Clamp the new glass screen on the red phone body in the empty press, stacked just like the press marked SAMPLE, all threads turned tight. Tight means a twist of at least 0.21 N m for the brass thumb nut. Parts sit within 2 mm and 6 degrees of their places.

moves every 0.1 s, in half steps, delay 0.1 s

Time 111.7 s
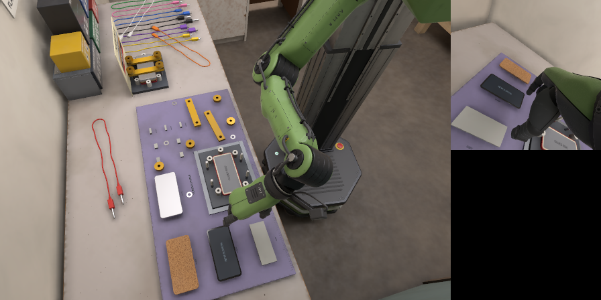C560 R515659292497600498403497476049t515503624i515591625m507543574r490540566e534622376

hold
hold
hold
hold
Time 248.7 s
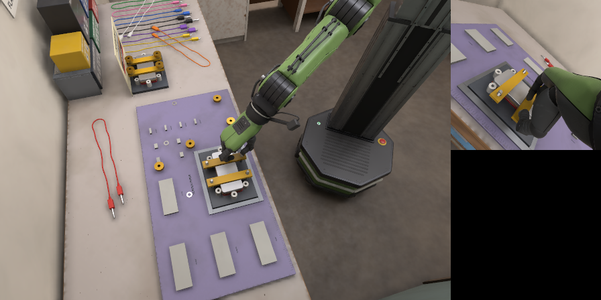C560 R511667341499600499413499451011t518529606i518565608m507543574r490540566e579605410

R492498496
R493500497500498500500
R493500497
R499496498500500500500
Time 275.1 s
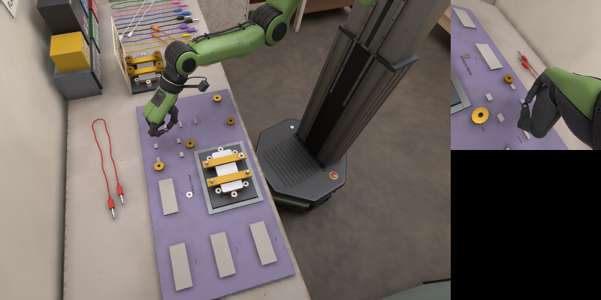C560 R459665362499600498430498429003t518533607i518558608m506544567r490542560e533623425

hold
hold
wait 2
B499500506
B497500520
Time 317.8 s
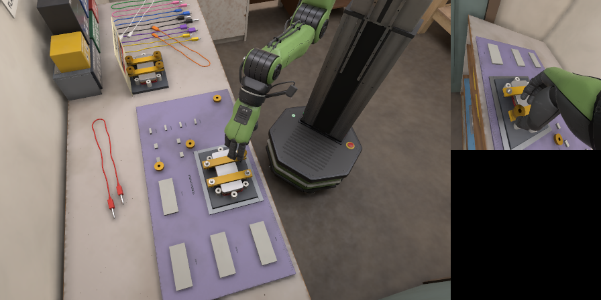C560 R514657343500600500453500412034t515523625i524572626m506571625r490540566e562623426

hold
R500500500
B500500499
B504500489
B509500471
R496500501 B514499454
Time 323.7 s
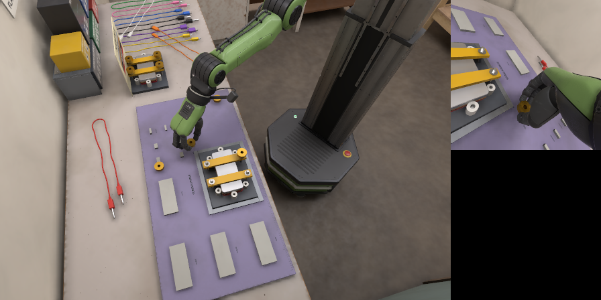C560 R479669354500600500434500425020t514530624i524565626m506566625r490542557e542613428

R552450423500478500500
R545468435500482500500
R533490453500488500500
R519506475500494500500
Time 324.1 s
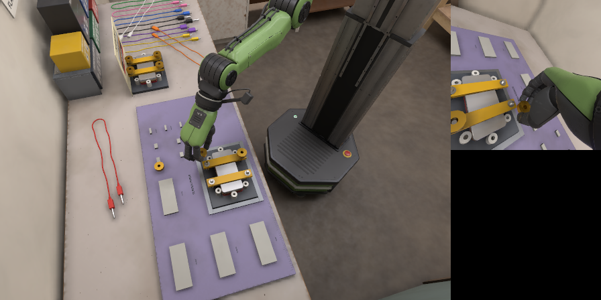C560 R488659340500600500445500416020t515530624i524565626m506566625r489543556e544605419

R508506490
hold
hold
hold
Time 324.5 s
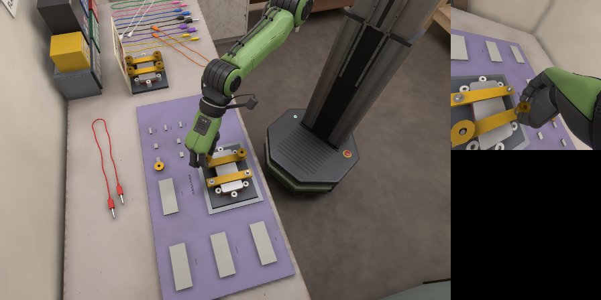C560 R491660337500600500448500415020t515530624i524565626m506566625r489543556e544603417

R502502499
R502504499
R502506499
hold
R500504500
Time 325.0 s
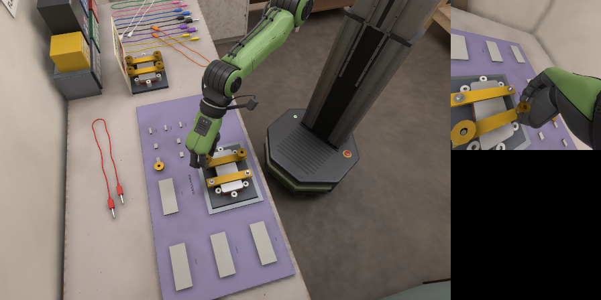C560 R491661336500600500448500415020t515530624i524565626m506566625r489543556e544603417

R500504500
R500506500
R500506500
R500506500
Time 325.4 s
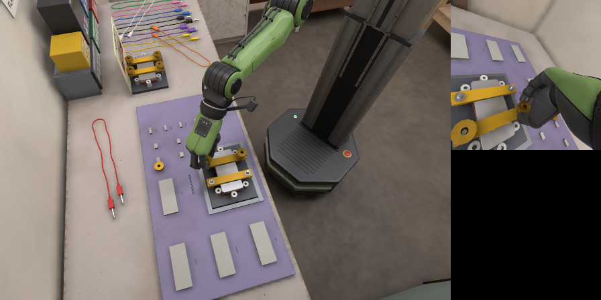C560 R491662336500600500448500415020t515530624i524565626m506566625r489543556e544602416

R500506500
hold
hold
hold
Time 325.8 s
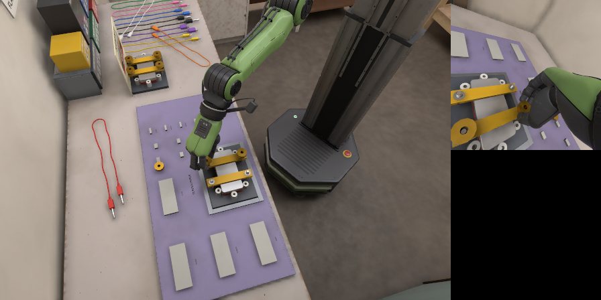C560 R491663336500600500448500415020t515530624i524565625m506566625r489543556e544602416

R503500501t500505499i500497499m500498499
Rt501500500i500499500m500499500
Rt500498500i500502500m500501500
Rt500497500i500503500m500503500
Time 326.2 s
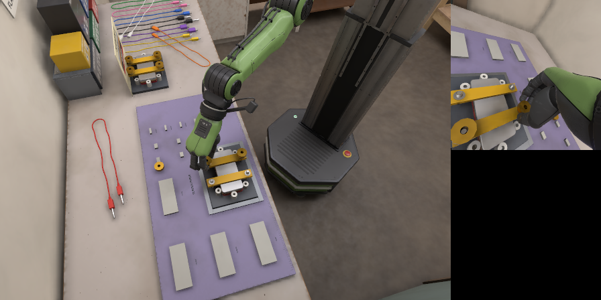C560 R491663337500600500448500415022t515529624i524565626m506566625r489543556e544602416

Rt500496500i500504500m500504500
R500500500t500495500i500505500m500505500r500499502
Rr501498506
Rt500497500m500501500r501497507
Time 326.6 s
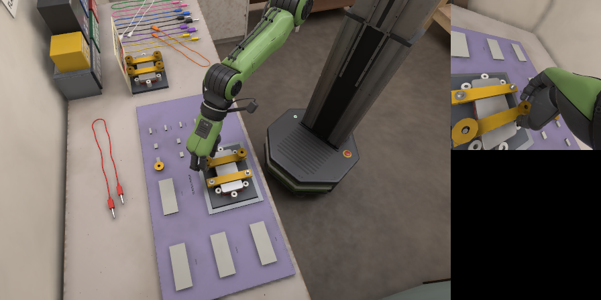C560 R491663336500600500448500415031t515524624i524570626m506571625r489542557e544602416

Rr501498506
Rr500500504
Rr500500503
hold
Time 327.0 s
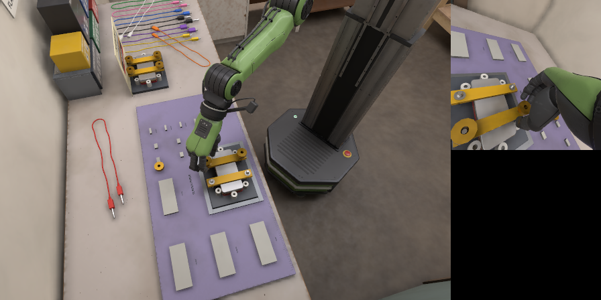C560 R491663336500600500448500415034t515522624i524572626m506572625r490540565e544602416

hold
R500492500
R501484502
R502472506
R502468513t500499500i499501500m500501500
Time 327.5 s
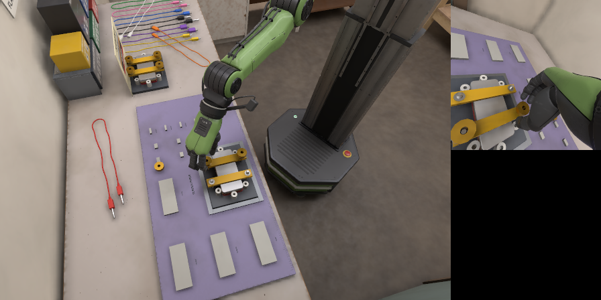C560 R491661337500600500448500415034t515522624i524572626m506572625r490540566e544603417

R503476539500504500500
R505492567500508500500
R507502592499512498500
R506504605500516500500
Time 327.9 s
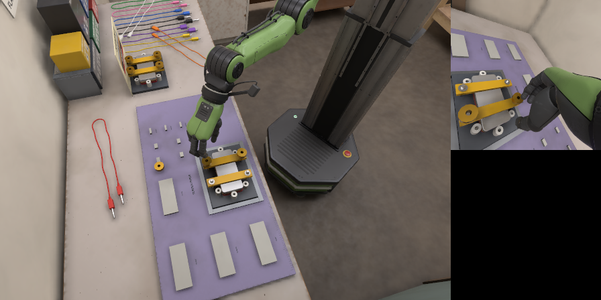C560 R492657346500600499445499417036t514522624i523572626m506572625r490540566e548613423

R508506611502518499500
R508508611502520499500
R507510609502522499500
R505514610502524499500
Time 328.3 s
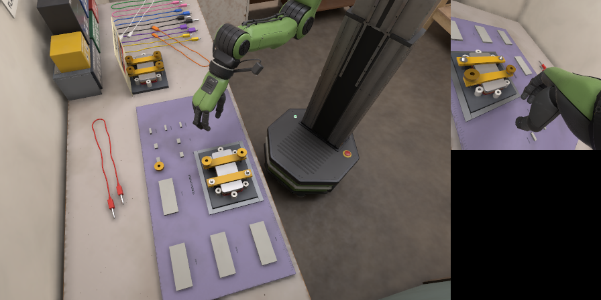C560 R493658369500600499434499425036t514521624i523573626m506573625r490540566e555628438

R504520609502524499500
R506528608502524499500
R506536600500524500500
R506540593501522502500
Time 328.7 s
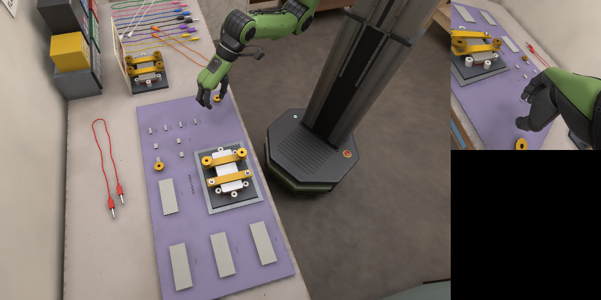C560 R495662391500600499422500437036t514521624i523573626m506573625r490540566e560637455

R503536575503518501500
R502528557502514499500
R501516530
R501506512
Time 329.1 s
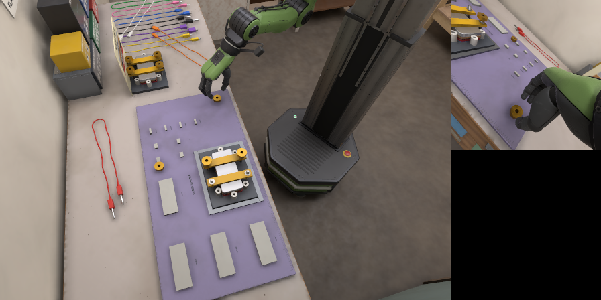C560 R496669405500600500415500447036t514521624i523573626m506573625r490540566e564640470

hold
hold
R498508494500498500500
R499516488500496500500
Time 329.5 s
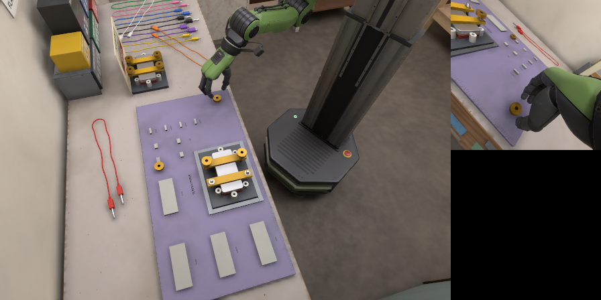C560 R496670405500600500415500447036t514521624i523573626m506573625r490540566e564640472

R501522487500496500500
R500524493500496500500
R501522497
R500516500
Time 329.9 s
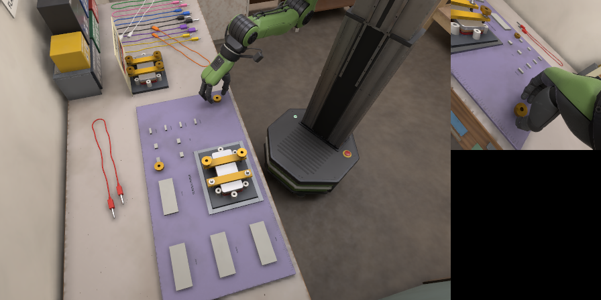C560 R496674403500600500417500445036t514521624i523573626m506573625r490540566e565640470

R500508500
hold
hold
Rt501504500i500495500m500496500
Rt501505500
